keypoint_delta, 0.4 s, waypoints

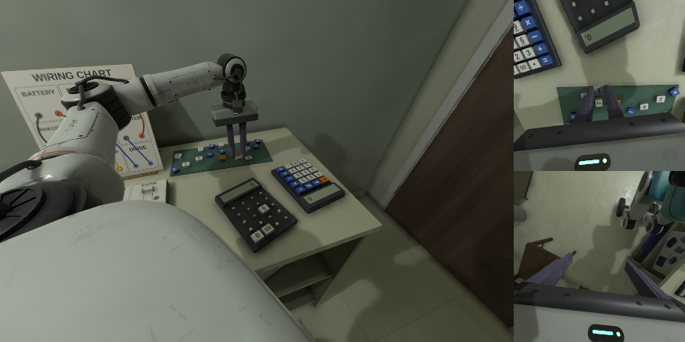R 444 109 -241, 0 100 0, -66 0 75, 128. L -64 364 533, 0 100 2, -93 1 -36, 24. Base. Head 49 40. Camera 434, 0 64 77, 100 0 0

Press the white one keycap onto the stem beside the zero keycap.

R500500500 L526496355526500502478500490 B500500500
